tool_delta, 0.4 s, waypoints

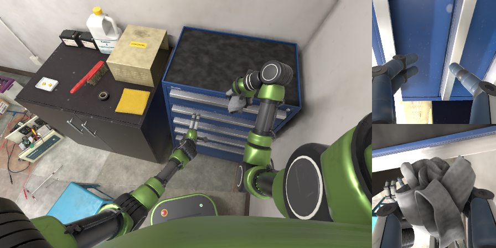R 222 645 445, 3 99 12, 95 0 -31, 24, tips 0 -20 146, 12 21 147, -12 21 146. L 54 842 469, 24 9 97, -2 100 -8, 50, tips 0 34 146, 12 -33 146, -12 -33 146. Base. Camera 1311, 0 89 46, 100 0 0

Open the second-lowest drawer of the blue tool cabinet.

R397523561500502495499t500500500i500499500m500500500 L500506501500500500499i500500500m500500500 B500500500
